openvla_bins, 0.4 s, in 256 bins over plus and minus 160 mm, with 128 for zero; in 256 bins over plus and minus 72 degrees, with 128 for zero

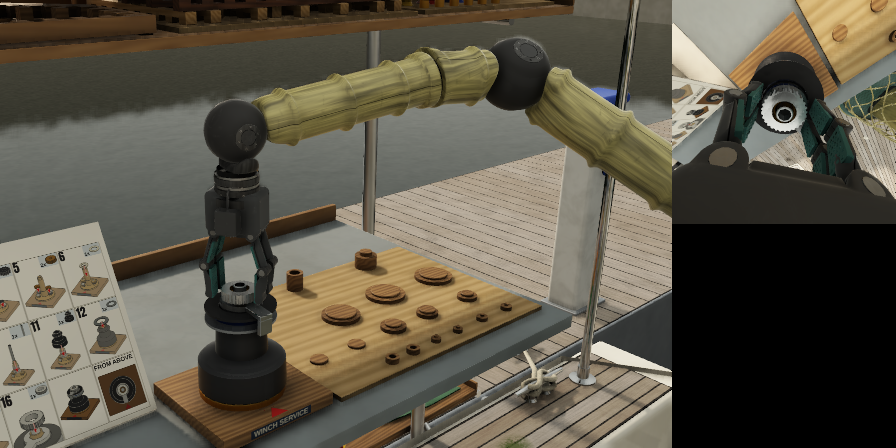R -143 88 1160, -2 94 35, 97 10 -22, 62. Camera 684, 1 -94 -34

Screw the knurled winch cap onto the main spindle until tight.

128 128 128 129 51 100 141
